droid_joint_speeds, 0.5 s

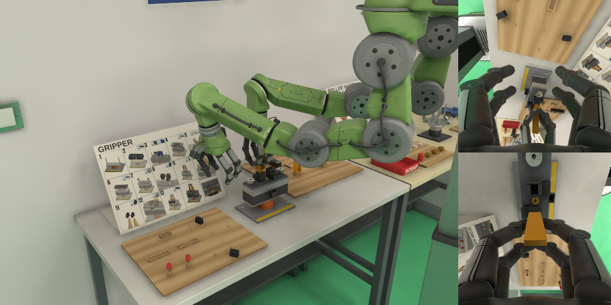R joints -28 2 68 32 134 127 -2, 511 30 193, 1 -1 -100, -96 26 -2, 12, tips 19 -13 146, 18 15 147, -18 6 143, -18 -5 143. L joints 12 -10 72 49 134 151 -71, 505 225 230, -1 -27 -96, 100 -4 1, 59, tips 19 38 146, 18 -37 146, -18 -38 146, -18 37 146. Torso joints 823. Base. Camera -190 1054 762, 57 -72 -40, -78 -62 -2

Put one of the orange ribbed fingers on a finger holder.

[0.01, -0.01, -0.05, 0.02, 0.03, -0.05, 0.03, 1.00, 0.000, 0.000, 0.000, 0.000, 0.000, 0.000, 0.000, 0.000, 0.000, 0.000, 0.000, 0.000, 0.00, 0.00, 0.00, 0.00, 0.00, 0.00, 0.00, 0.53, 0.000, 0.000, 0.000, 0.000, 0.000, 0.000, 0.000, 0.000, 0.000, 0.000, 0.000, 0.000, 0.000, 0.000, 0.000, 0.000]
